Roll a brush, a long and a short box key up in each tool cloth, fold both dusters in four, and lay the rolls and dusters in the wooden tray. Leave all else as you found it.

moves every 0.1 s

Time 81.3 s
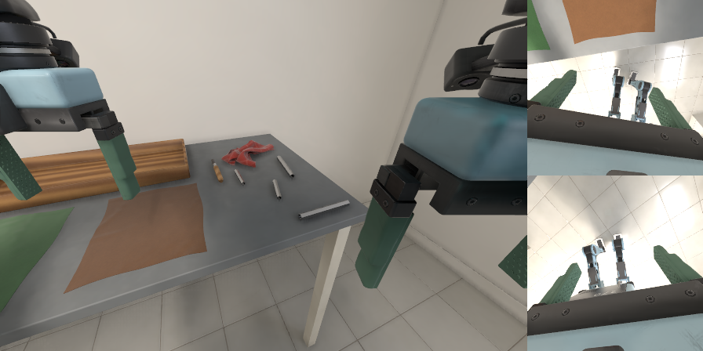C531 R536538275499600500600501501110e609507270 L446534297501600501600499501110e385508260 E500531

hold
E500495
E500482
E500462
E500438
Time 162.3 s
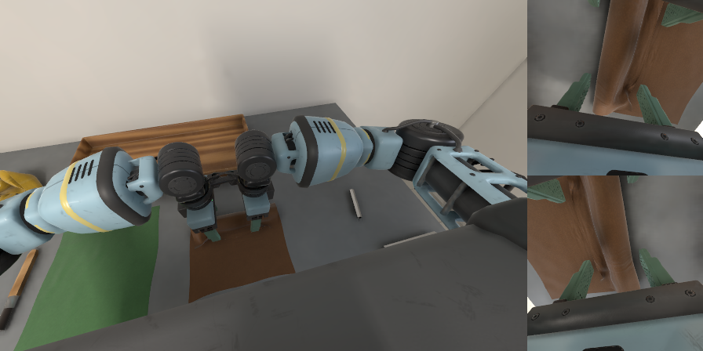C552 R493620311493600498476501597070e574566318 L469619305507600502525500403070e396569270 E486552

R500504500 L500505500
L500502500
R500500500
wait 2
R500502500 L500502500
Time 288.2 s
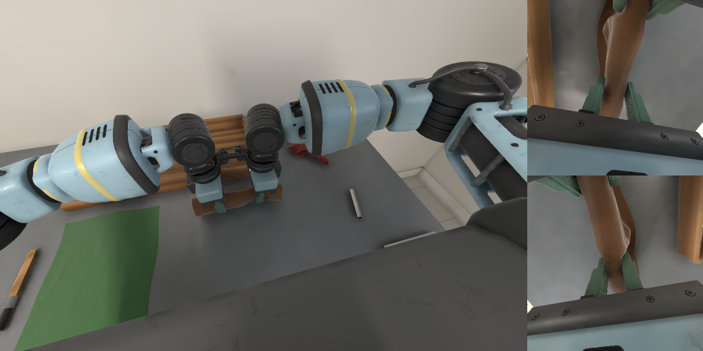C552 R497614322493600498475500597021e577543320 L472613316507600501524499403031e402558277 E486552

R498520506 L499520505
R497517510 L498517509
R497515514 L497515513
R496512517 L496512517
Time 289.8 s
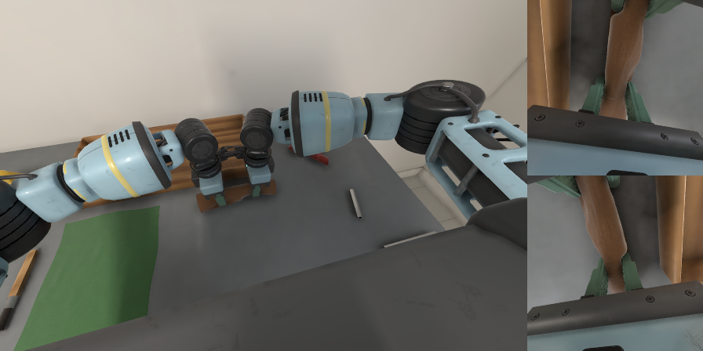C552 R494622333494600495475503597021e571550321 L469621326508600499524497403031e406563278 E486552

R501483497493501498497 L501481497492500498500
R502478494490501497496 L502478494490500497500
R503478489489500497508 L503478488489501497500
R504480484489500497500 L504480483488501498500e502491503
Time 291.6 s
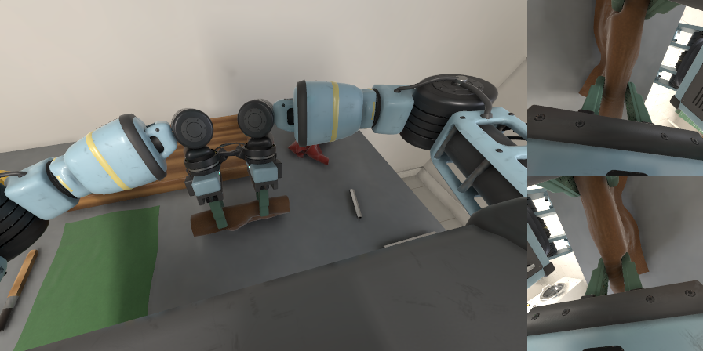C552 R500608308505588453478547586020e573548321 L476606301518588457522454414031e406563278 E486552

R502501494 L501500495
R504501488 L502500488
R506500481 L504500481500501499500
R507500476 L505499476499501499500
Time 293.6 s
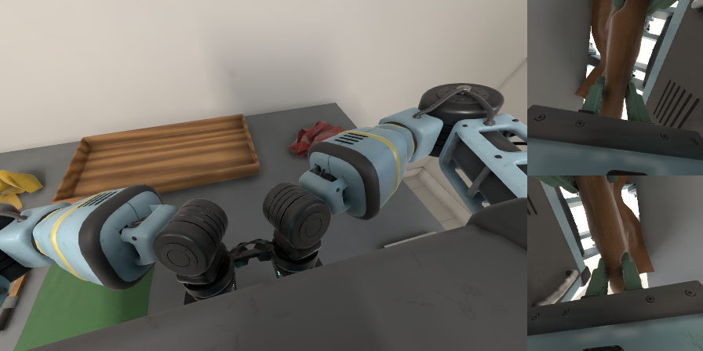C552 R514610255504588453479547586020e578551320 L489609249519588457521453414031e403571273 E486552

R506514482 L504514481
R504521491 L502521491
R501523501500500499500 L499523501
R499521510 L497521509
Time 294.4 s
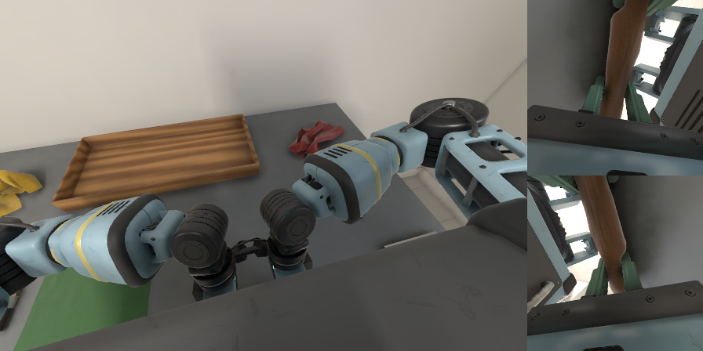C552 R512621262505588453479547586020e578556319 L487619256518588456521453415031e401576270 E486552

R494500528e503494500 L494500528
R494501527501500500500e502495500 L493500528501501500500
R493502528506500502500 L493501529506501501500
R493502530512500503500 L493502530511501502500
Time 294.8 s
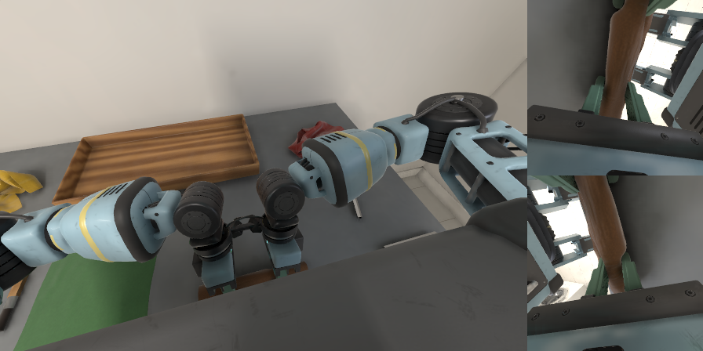C552 R509621275503591458478542588020e579554319 L484620268517591461522458412031e401573271 E486552

R493502531514500503500 L493502531514500503500
R493503530514501503500 L493503531514500503500
R492503530513501503500 L493503530513501503500
R492502530512500503500 L493502530511501503500
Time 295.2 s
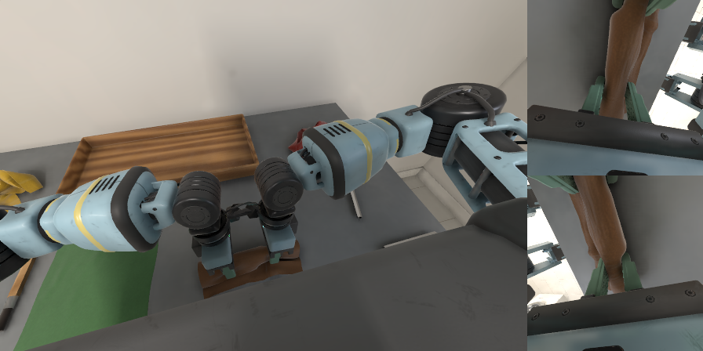C552 R506622288499597476476523594020e579551320 L481621281512597480523477405031e400569272 E486552

R493502529510500502500e498492501 L493502530509501502500
R493502528508501502500e498493501 L493502530508501501500
R493502528507500502500e498495501 L493502530508500502500e500491504
R493502528507500502500 L493502529507500502500
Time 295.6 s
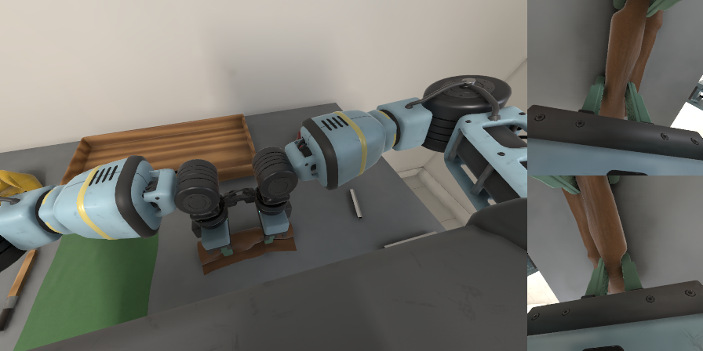C552 R503623300496599488476511596020e578548320 L477622294509599491524489404031e400566273 E486552

R493502529508500502500 L493502529507501502500
R493503528507500502500 L494502529507501501500
R494502523506501501500 L495501524506501501500
R496502517505501501500 L496500517504501501500
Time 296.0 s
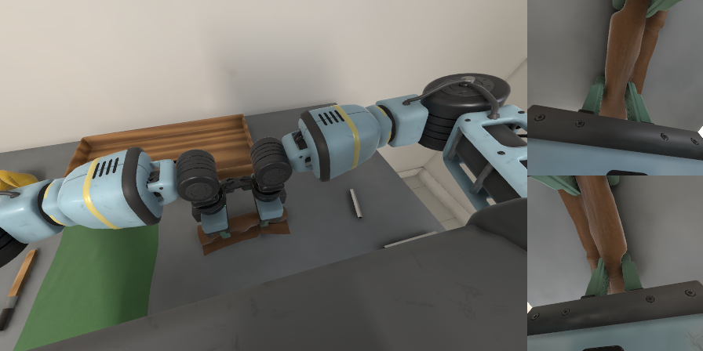C552 R500623311494600497476501597020e577547320 L475623304507600500524498403031e400564274 E486552

R498502509 L498500510
L500500504501500500500
hold
R500502500
hold
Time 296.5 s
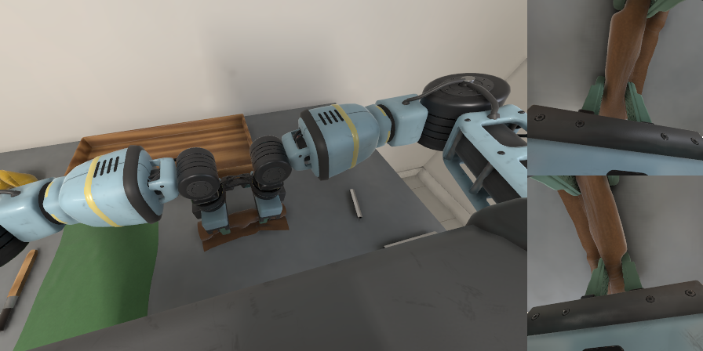C552 R499623312493600498476500597020e577547320 L474623306507600501524500403031e401564275 E486552

hold
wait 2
R500501500503500500500 L500499500503501501500
R500501499506500501500 L500498500506501502500
R500500499509500502500 L501497499509500502500
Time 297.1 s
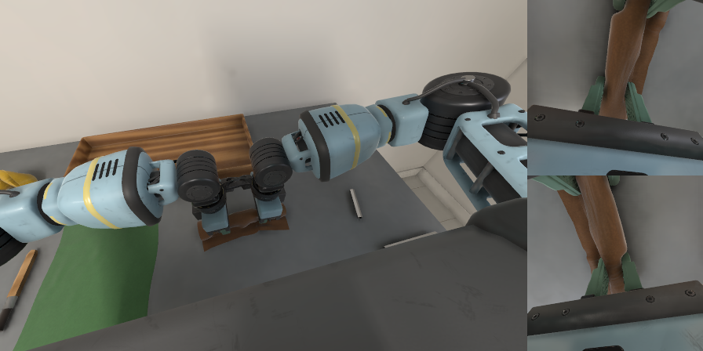C552 R499623312492600503476495597020e577547320 L474622306506600506524505403031e400564274 E486552

R500499499512500503500 L501496499512500503500
R500499499513500503500e498496500 L500496499513501503500
R500498499513500503500 L500496499513501503500
R500497499513500503500 L500496499513500503500
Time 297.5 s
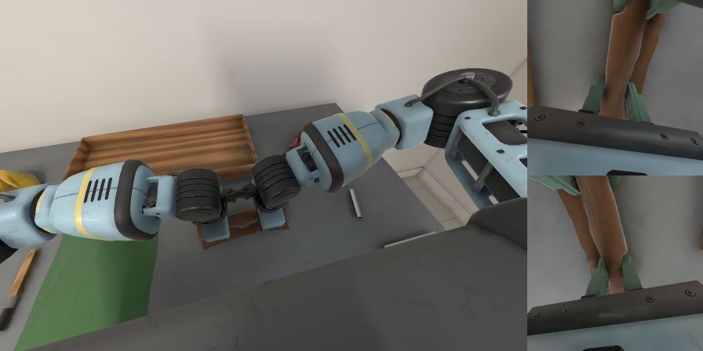C552 R499623312488597521476476594020e577546320 L474621306501597525523524406031e400563274 E486552

R501497499513500503500 L501496499513500503500
R500497499513500504500 L501495499513500504500
R500497499513500503500 L501496498513500504500
R501497499514500503500 L500496498513501503500e504498503
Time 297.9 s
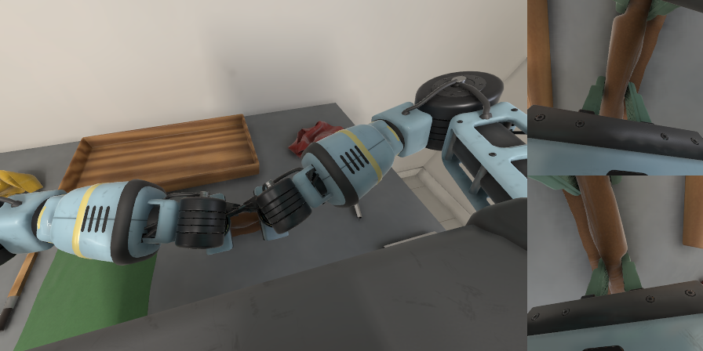C552 R499621312483590540478457587020e575547320 L475619306495590544522544413031e401563275 E486552

R500497499513500503500 L500496498513501503500
R500497499510500502500e491503501 L500496498511500503500
R500498499508500502500 L501497499507500502500
L500499500503500501500
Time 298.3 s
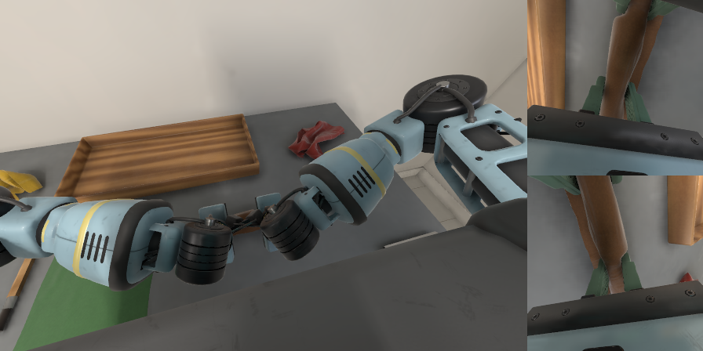C552 R500620311479581554480442579020e572549321 L475617305492581557520558421031e403563276 E486552

R500499500 L500500500
hold
hold
R500500500500500500529 L500500500500501500529
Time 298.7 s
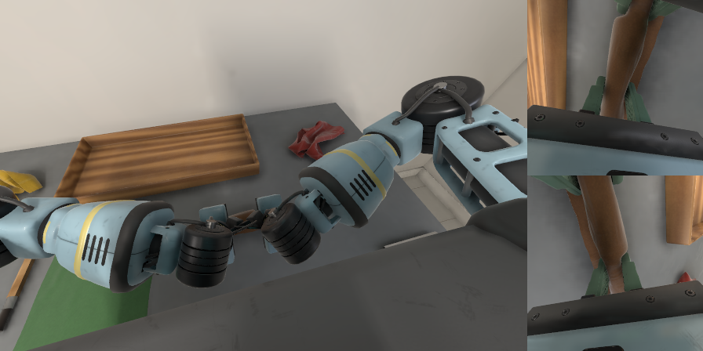C552 R500620311479581555480442579019e572549321 L475617305492581558520558421031e403563276 E486552

hold
L500500500500500500500
L500500500
hold
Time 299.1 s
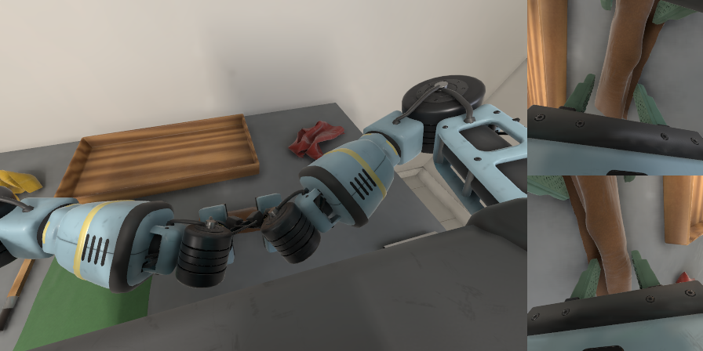C552 R499619312479581555480441578048e572549321 L475618305492581558519559421060e403563276 E486552

hold
hold
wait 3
R502501494 L501498494
R504499488 L502496489
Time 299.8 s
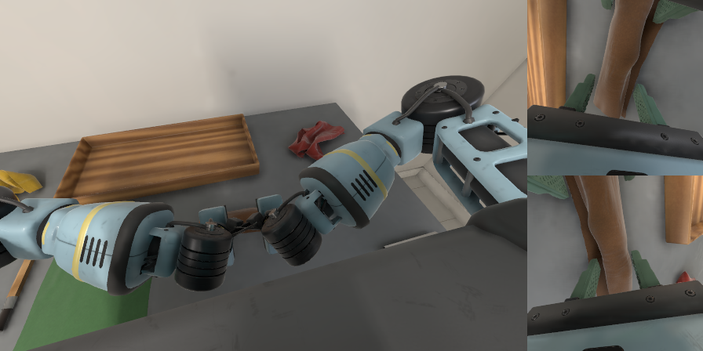C552 R500619310479581555480441579048e572549321 L475617303492581558519558421060e404563276 E486552

R505495484497500499500 L503493485498500500500
R505490483495500498500 L504489483495500499500
R504486486491500497500 L503486486491500498500
R503484490488500497500e508481500 L502484490488499497500
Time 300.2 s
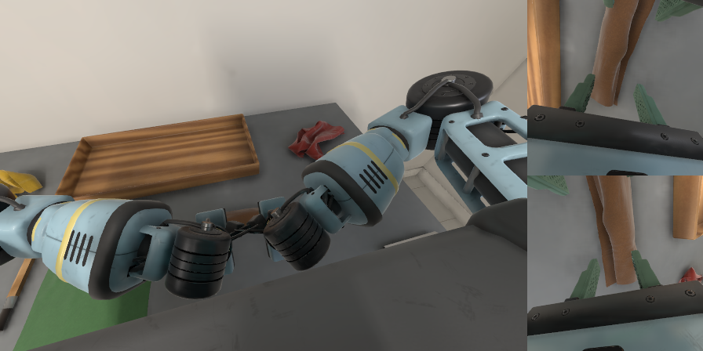C552 R502614304481587546478450584048e572547321 L477612297494586550521550416060e404563277 E486552

R503484495487500497500 L500484494486500497500
R503484498486500496500 L498485498486500497500e491487498
R503485501486500496500 L496486501487500497500
R504486504487500497500 L495487502487500497500
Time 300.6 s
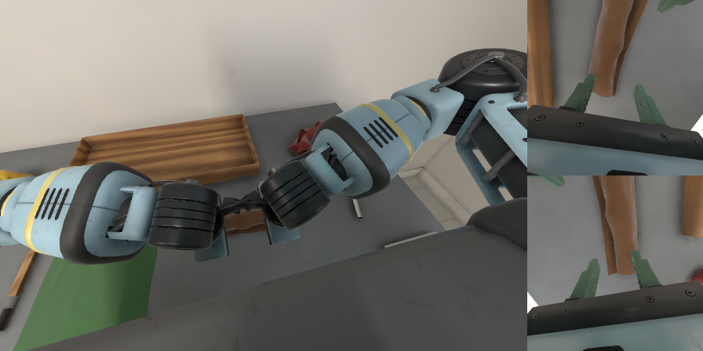C552 R503607303486595527476470592048e578539320 L476605296499595531523531408060e400558276 E486552

R504486505487500497500 L494487502486500497500
R504485505487500497500 L494486503486500497500
R504486505487500497500 L494487503487500497500
R504486505487500497500 L494487503488500497500
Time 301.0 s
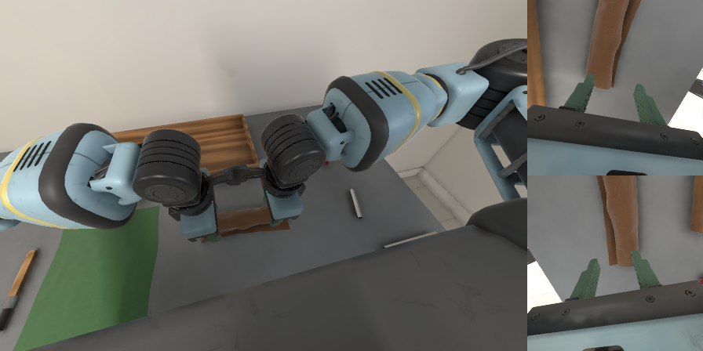C552 R505601305491599508476490596048e584536319 L473599297504599511524510403060e397555274 E486552

R503488504489500497500 L495489502490500497500
R502492502492500498500 L496492502492500498500
R501496501
L500499500
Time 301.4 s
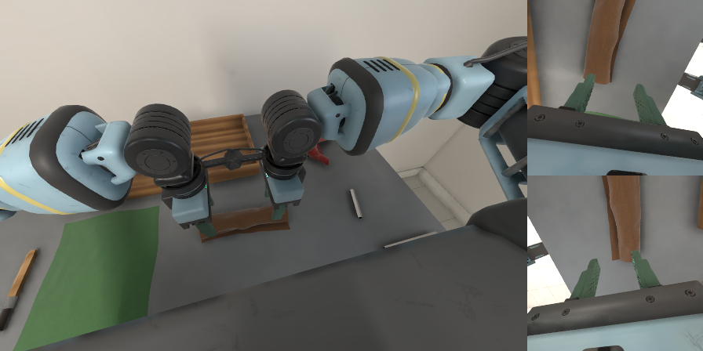C552 R506598306493600498475500597048e586535318 L472596298507600502524500403060e396554274 E486552

hold
hold
R506501501500496499496
R512502503500492499500
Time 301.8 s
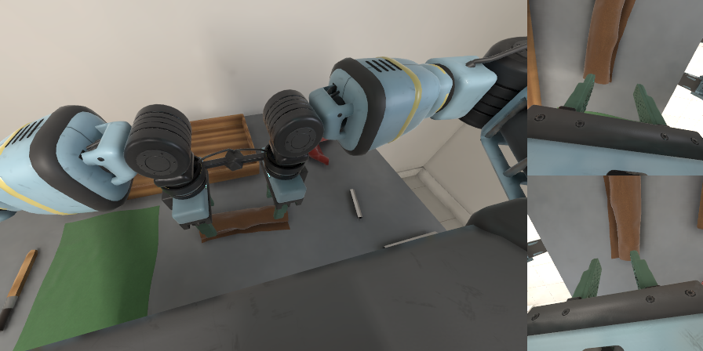C552 R508598306494600498471500596044e586535318 L472596297507600502524500403060e396554274 E486552

R519502505501488500500
R524503507501485499500e523499492
R527503508501483499500
R526503507501483499500
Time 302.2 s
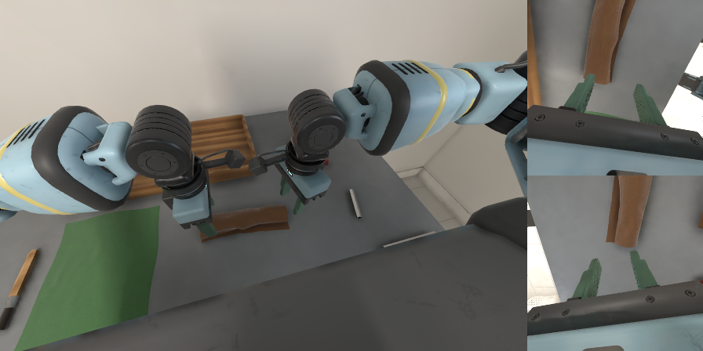C552 R518600310495600498450499587044e596536315 L472597298507600502524500403060e396554274 E486552

R526504507501483498500
R526503508501483499500
R526503507501483499500
R526503507501483499500
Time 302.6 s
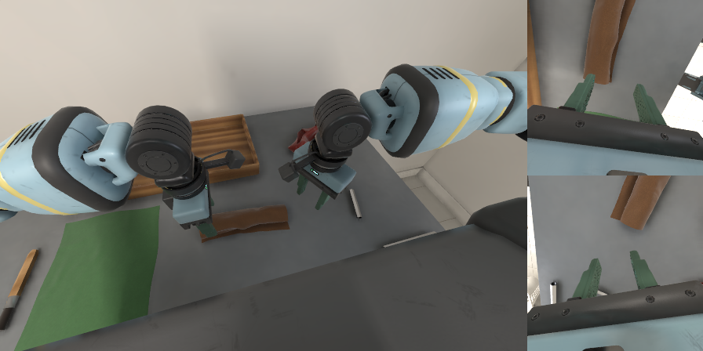C552 R529601313498600498429499571044e606537310 L472597298507600502524500403060e396554274 E486552

R526503508501483499500
R526503508501483498500
R526504507501483498500e520499486
R526505507501483499500
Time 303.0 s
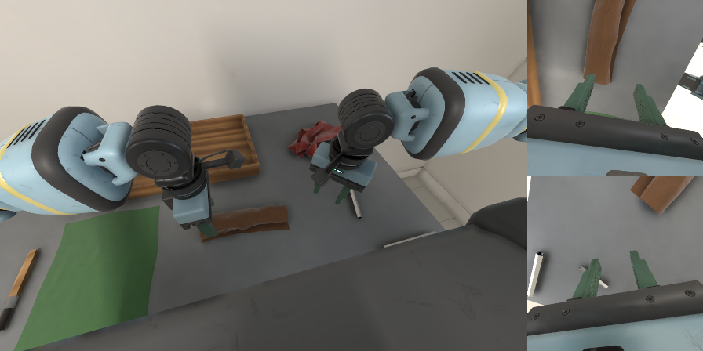C552 R541603316500600499414500550044e615538304 L472597298507600502524500403060e396554274 E486552

R527508508501482500500
R528511508501482500500
R529515508501483500500
R529516508500483500500
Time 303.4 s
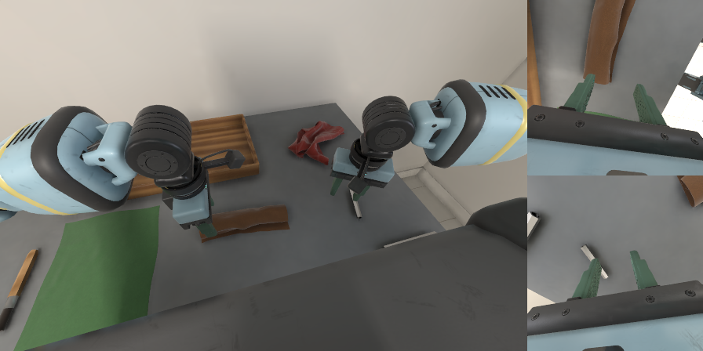C552 R554608320500600500403500526044e625541296 L472597298507600502524500403060e396554274 E486552

R529517508500483500500
R528516508501484500500
R523513506501486499500
R516509505500490499500
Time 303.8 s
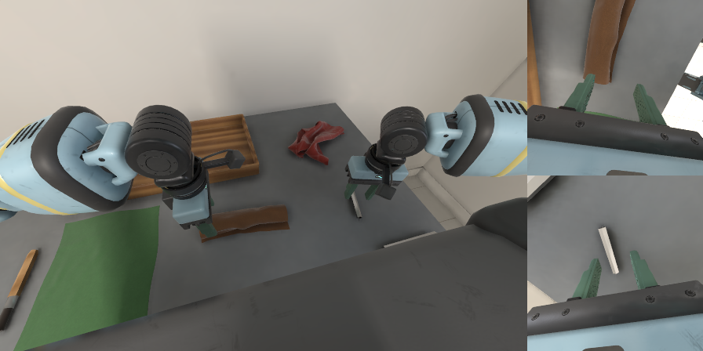C552 R565614323500600500400500503044e631543288 L472597298506600502524500403060e396554274 E486552

R508505502500495500500
hold
hold
hold
hold
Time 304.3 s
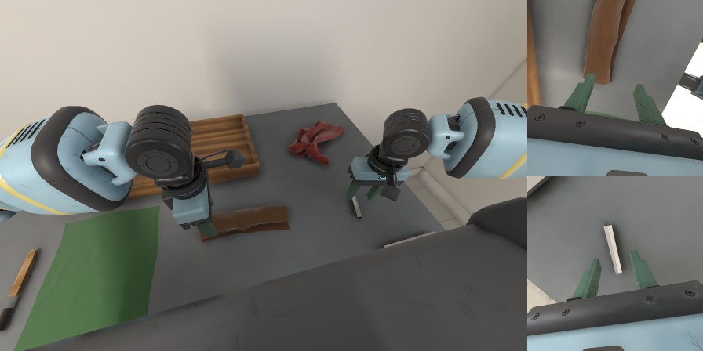C552 R566615323500600500400500501044e632544287 L472597298506600502524500403060e396554274 E486552

R501504500
R502509499500501500500
R503515499
R502519499
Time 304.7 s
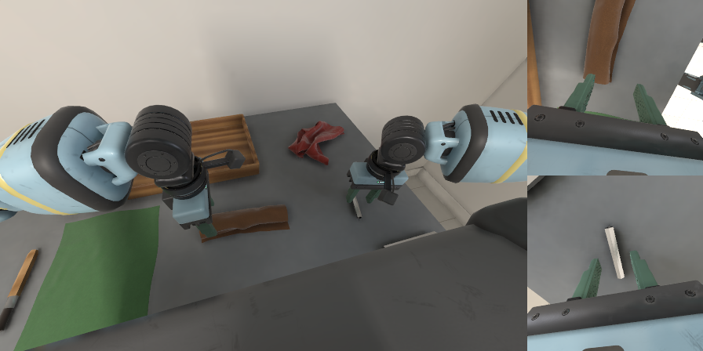C552 R567620323500600500400500501044e632545287 L472597298506600502524500403060e396554274 E486552

R501517500
R500512500e498500503
R500506500
hold
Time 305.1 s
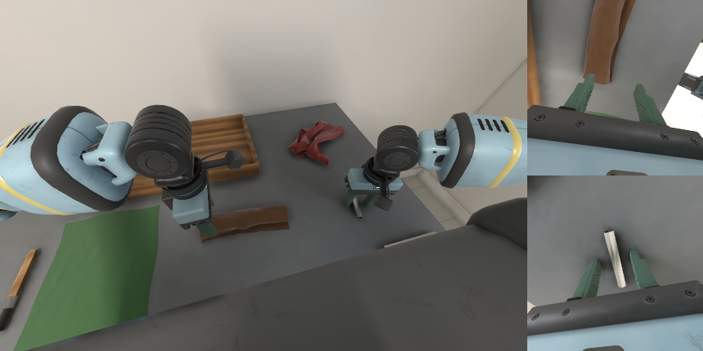C552 R567624323500600500400500501044e632545288 L472597298506600502524500403060e396554274 E486552

hold
hold
R500500500500500500496
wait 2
R500500500500500500496
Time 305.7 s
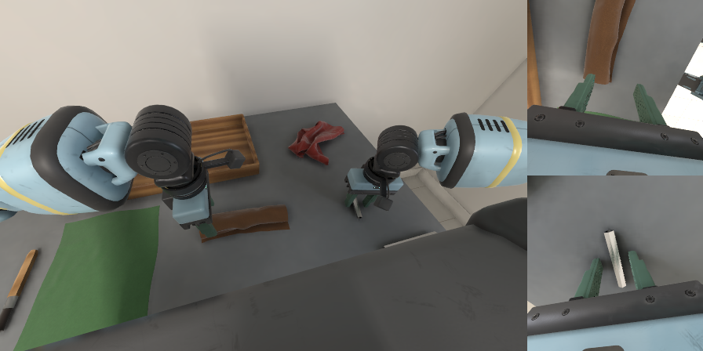C552 R567624323500600500400500501040e632545288 L472597298506600502524500403060e396554274 E486552

hold
R500500500500500500496
hold
R500500500500500500496
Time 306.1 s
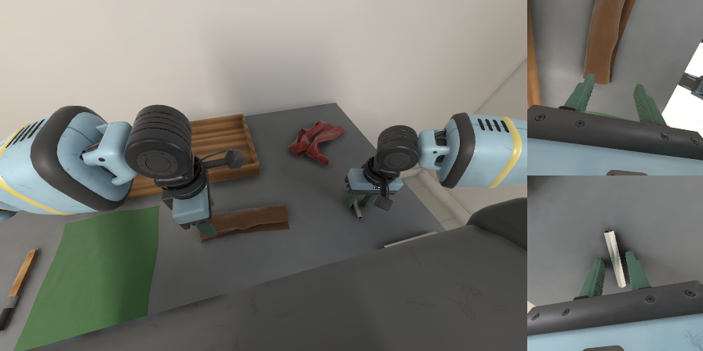C552 R567624323500600500400500501032e632545288 L472597298506600502524500403060e396554274 E486552

hold
R500500500500500500496
hold
R500500500500500500496
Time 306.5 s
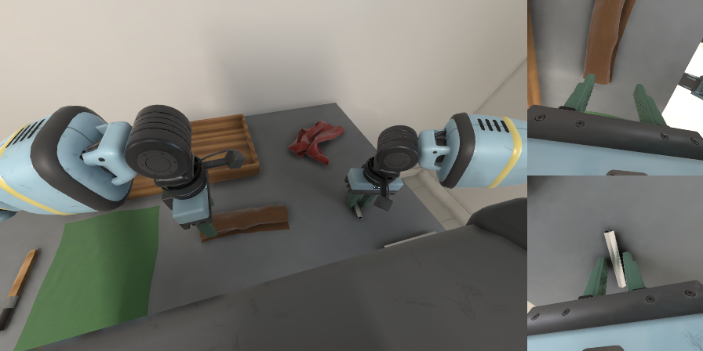C552 R567624323500600500400500501024e632545288 L472597298506600502524500403060e396554274 E486552

hold
R500500500500500500496
hold
R500500500500500500496
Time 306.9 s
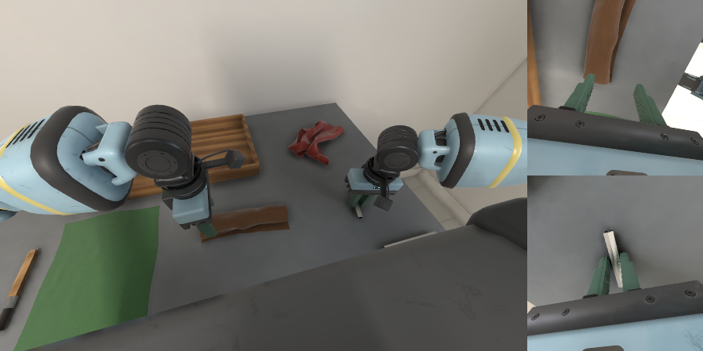C552 R567624323500600500400500501016e632545288 L472597298506600502524500403060e396554274 E486552

hold
R500500500500500500497
hold
R500500500500500500497
R500500500500500500497
R500500500500500500497
R500500500500500500497
R500500500500500500497
R500500500500500500497
R500499500500501500497 L498500500500502500486
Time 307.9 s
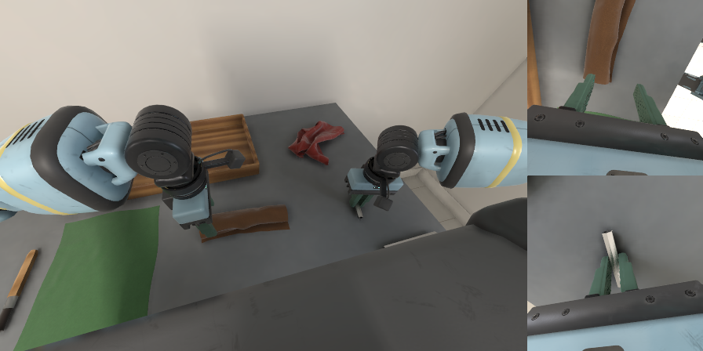C552 R567624323500600500400500502013e632545288 L472597298506600502524500403058e396554274 E486552

R499495500500502500497 L494500499500505500500
R499491500500502500497 L490501499500510501500
R499487500500502500497 L486502498500514502500
R498485500499503500497 L483502498500517502500
